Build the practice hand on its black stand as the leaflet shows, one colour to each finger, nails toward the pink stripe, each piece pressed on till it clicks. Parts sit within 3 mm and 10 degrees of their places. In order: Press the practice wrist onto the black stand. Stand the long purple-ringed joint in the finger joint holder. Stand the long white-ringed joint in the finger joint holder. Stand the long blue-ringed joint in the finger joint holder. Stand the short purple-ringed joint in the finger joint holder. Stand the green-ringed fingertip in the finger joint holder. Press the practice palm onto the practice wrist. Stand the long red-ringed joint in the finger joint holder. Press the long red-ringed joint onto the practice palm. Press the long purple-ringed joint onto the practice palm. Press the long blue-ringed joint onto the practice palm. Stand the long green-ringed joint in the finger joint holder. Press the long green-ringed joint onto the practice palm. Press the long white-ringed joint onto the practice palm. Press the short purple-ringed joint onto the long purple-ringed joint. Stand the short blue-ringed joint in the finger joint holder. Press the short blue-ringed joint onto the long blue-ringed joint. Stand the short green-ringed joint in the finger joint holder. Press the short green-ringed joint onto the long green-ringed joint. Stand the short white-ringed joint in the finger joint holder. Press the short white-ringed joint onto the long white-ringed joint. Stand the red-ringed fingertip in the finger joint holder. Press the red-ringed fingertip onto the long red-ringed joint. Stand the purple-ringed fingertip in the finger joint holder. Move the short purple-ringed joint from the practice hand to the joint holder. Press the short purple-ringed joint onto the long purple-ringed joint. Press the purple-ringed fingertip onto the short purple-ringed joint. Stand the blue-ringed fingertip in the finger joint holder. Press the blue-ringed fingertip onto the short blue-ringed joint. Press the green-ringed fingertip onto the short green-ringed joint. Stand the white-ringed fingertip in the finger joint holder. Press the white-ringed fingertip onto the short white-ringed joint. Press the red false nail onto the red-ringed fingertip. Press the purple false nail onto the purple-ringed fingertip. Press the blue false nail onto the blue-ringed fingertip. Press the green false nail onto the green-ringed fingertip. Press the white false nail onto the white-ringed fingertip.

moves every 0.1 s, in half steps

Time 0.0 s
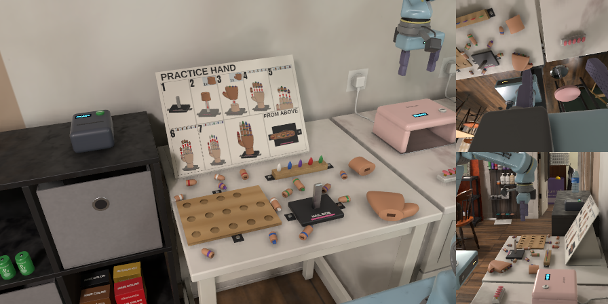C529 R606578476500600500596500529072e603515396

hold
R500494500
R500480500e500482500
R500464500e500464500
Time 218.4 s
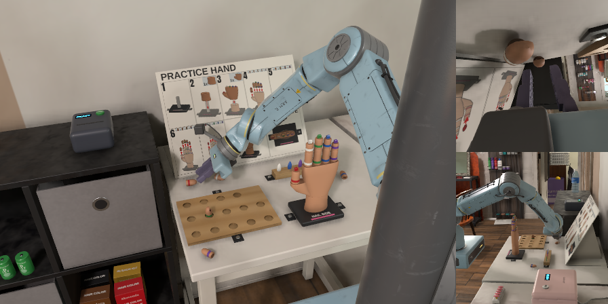C529 R475643465424564488516500401025e562554436

R472522494
R476518496
R487510499500500500487
R494504499
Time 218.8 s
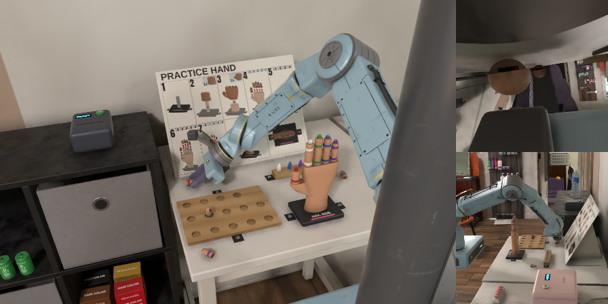C529 R471646464424564488515500401025e559558437

hold
hold
hold
hold
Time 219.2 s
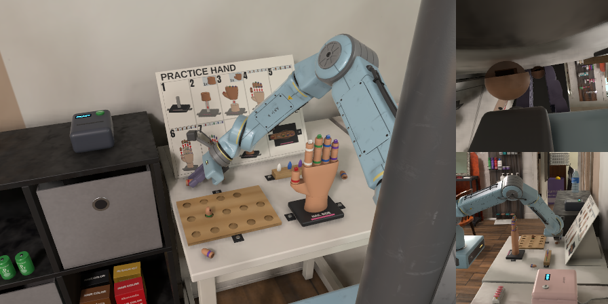C529 R470646464424564488516500401017e559558437

R500500500502500499490
R502490499501500497500
R503480498499500496500
R513474494498502482500
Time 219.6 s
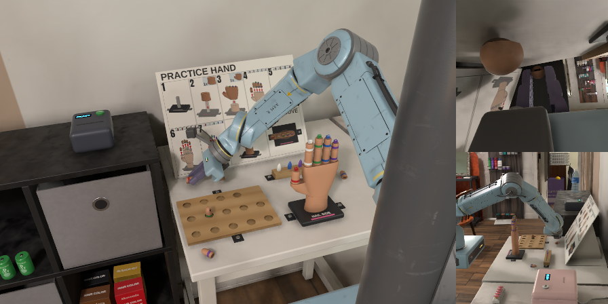C529 R471644464426567488515499401017e558555436

R524476489497502466500
R535482480497504447500e417420435
R545492478498506435500e412434431
R551498479499506429500e409452433
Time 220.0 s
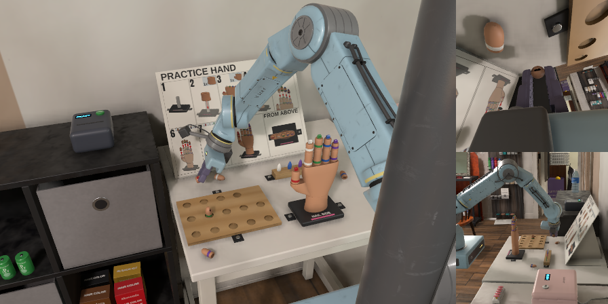C529 R479641460458590488511492401017e543539423

R551500479501508428500e401468433
R551500476501508425500
R553498475502508422500
R556498476504510419500
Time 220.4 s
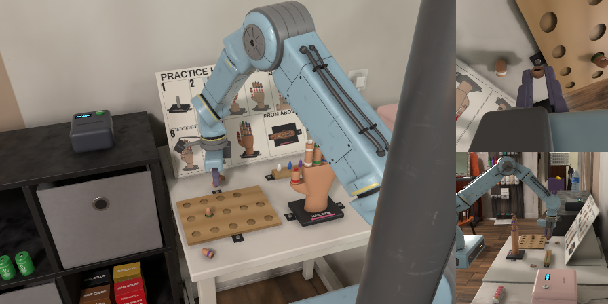C529 R491641455511599490500490400017e521536409

R556498476507510419500
R551500476509508425500
R545500478507506434500
R531500485506504453500
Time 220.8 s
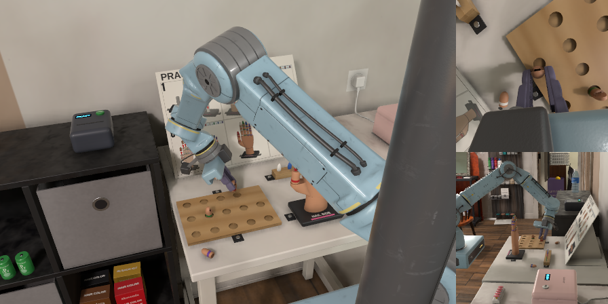C529 R501641450557582493491498400017e502544399

R516500492504502473500
R508500497501500487500
hold
hold
R502502499
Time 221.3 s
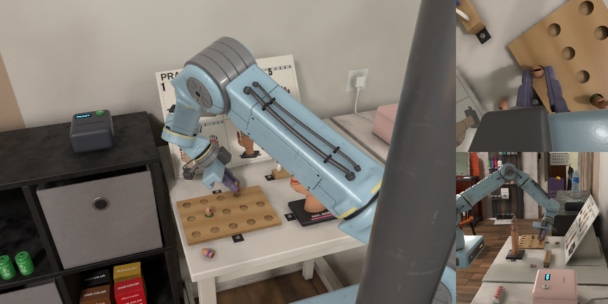C529 R503640449564577494491500400017e498548397

R502504499
R502506499503500501500
R502512499
R502518499
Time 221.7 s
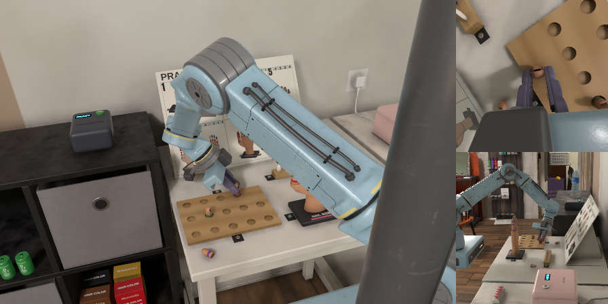C529 R503642449564577495491501400017e498548397

R500518500
R500512500
R500506500
hold
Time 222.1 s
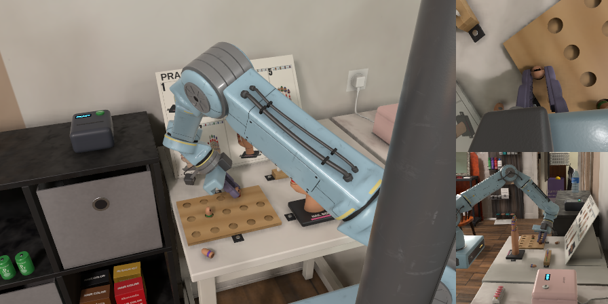C529 R503645449564577495491501400017e497550398

hold
R500500500500500500510
hold
hold
hold
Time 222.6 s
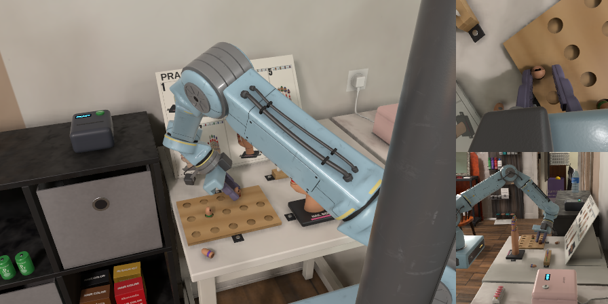C529 R503645449564577495491501400027e497550398

R501500502
R501500504
R499494506
R497482502498500501500
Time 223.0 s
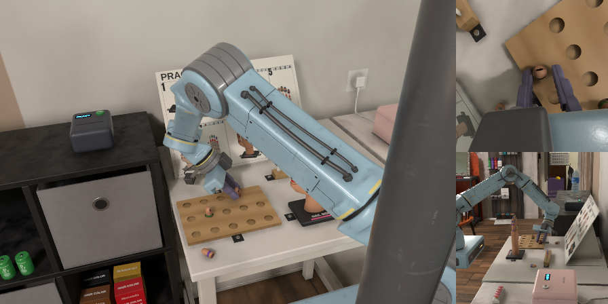C529 R503644450564577495491501400027e497550398

R496464501494492506500e521468499
R493450500487478513500e534448494
R493454497479462519500e542442494
R494476494473446525500e549446502
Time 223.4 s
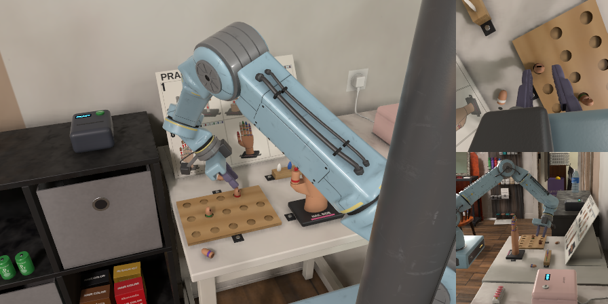C529 R502635449557582497507491401027e503541397

R498492497473436527500
R498498497474432529500
R497500495476428530500
R497500495481426526500
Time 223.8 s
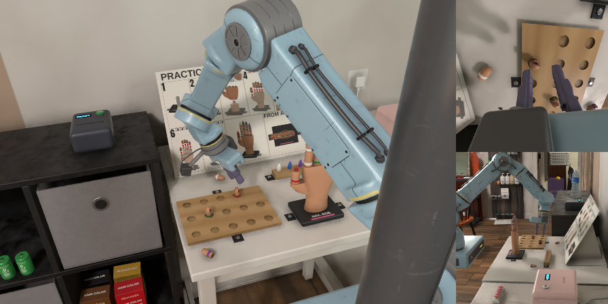C529 R501634449538592504558480421027e516530398

R497500495486424526500
R498500494489424524500
R499500496494424520500
R498500497499424520500
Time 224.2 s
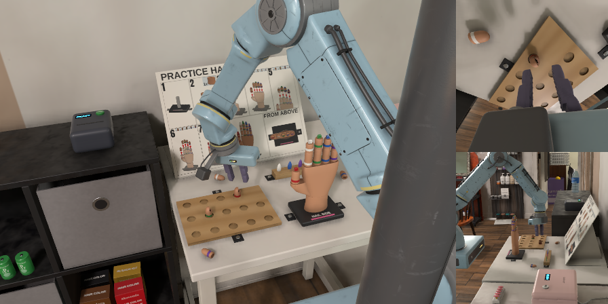C529 R501634447516598512594489468027e528523400

R497504495502430518500
R499512496504444514500
R498516497503464508500
R500516500502482503500
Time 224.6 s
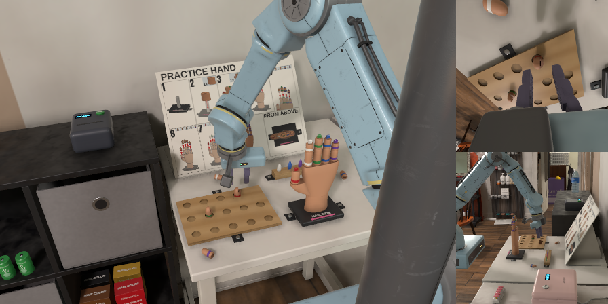C529 R500637447499599517599499510027e536521403

R500512500
hold
hold
hold
R502506499498498501500
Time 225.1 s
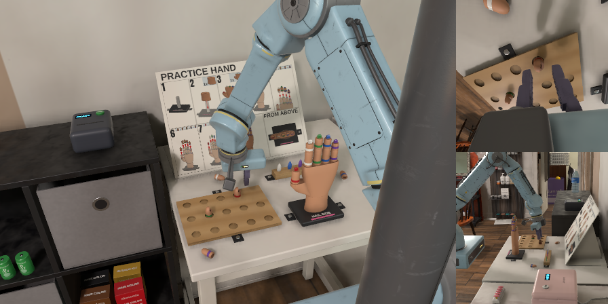C529 R500638447498598518599500512027e535522403

R503514498498494501500
R503526498500494500500
R501532497
R499526498
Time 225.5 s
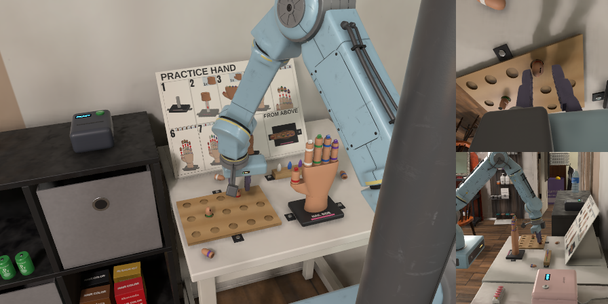C529 R501643446497599517599500516027e534524405

R503518501500500500482
hold
hold
hold
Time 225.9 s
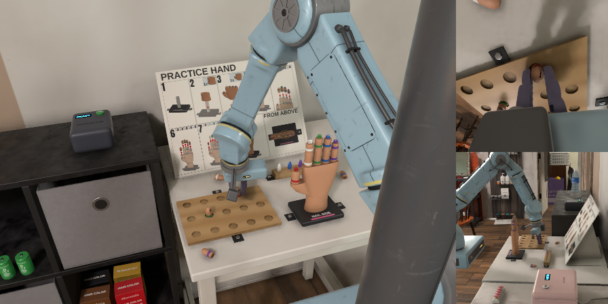C529 R501645446497599517599500516016e533526406

hold
hold
hold
R500496500
R500486500e514492500
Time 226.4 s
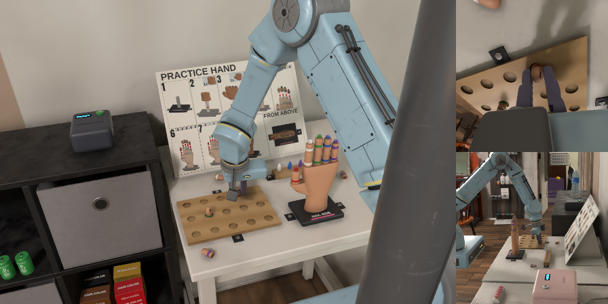C529 R501645446497599517599500516016e533525406

R500466500
R500444500
R502424499500502500500
R508410497498508501500
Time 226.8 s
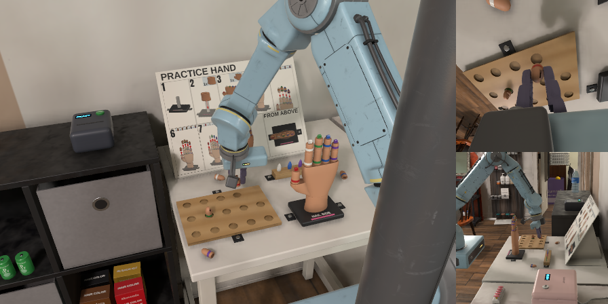C529 R501634446497598517599500515016e539519402

R523404487497522502500
R539408479496538501500
R555420474496556501500
R566436469496568501500
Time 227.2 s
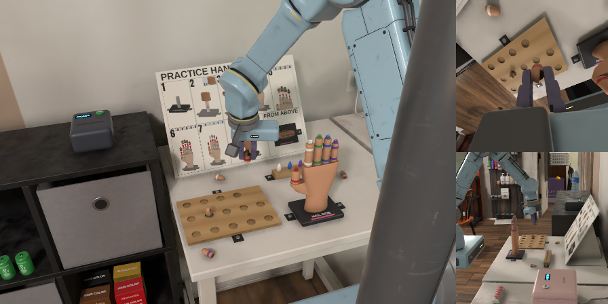C529 R509614442501599515599501487016e548508389

R571458463497572499500
R575478461499574498500
R574494464499574498500
R570500464501570497500
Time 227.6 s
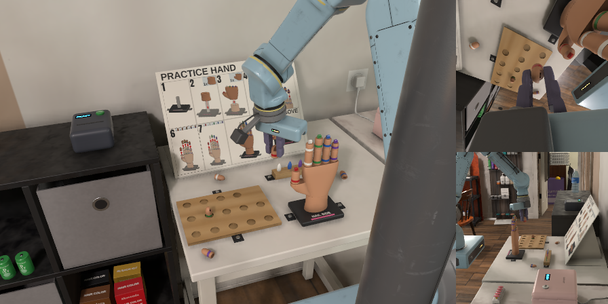C529 R525608434509599511578500437016e553502377

R557502470502558496500
R544502479502544496500
R526504488502526499500
R511504495500510500500
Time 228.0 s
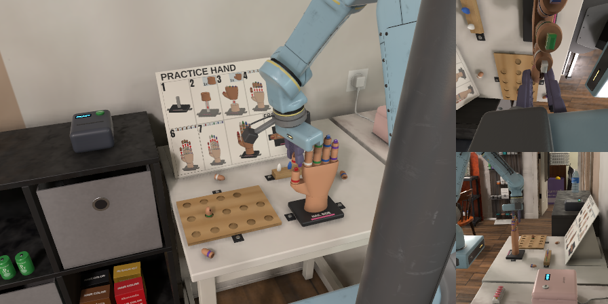C529 R535608429514599509552500415016e555500373

R502502499
R500502500
hold
hold
R500504500
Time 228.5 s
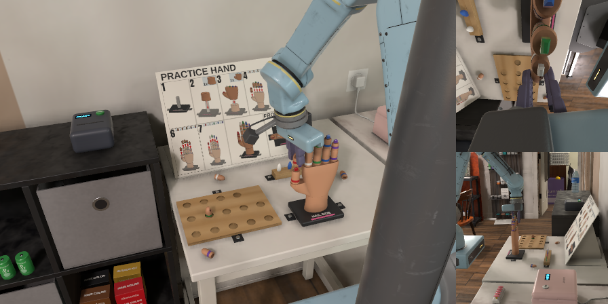C529 R535608429514599509551500414016e555501373

R500508500499502498500
R498510501
R498510501
R500512500
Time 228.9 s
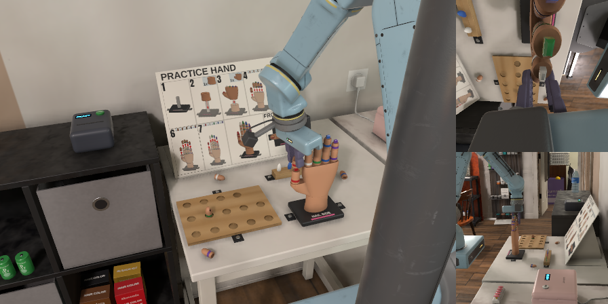C529 R535610429515599508551499414016e554501375

R502514499
R500518500
R500520500
R500518500
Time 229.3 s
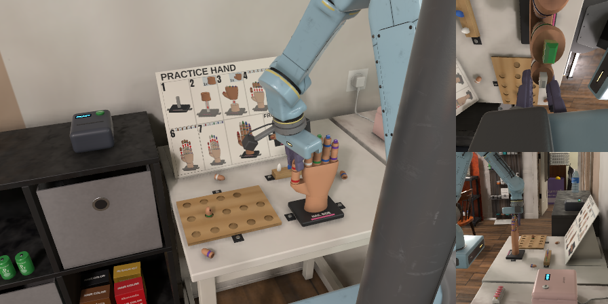C529 R535612429515598508551499414016e553502376

R500512500
R500508500
R500506500500500500500
R500502500
R500498500
hold
R500498500
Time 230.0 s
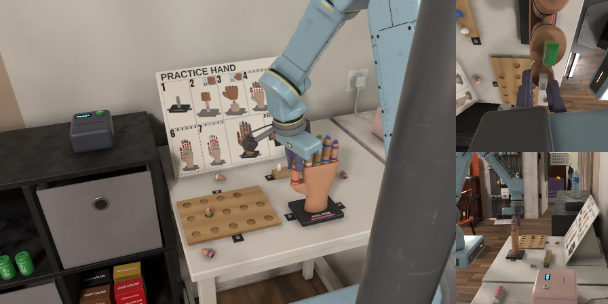C529 R535613429515598508551499414016e553502376

hold
hold
hold
R500500500500500500510
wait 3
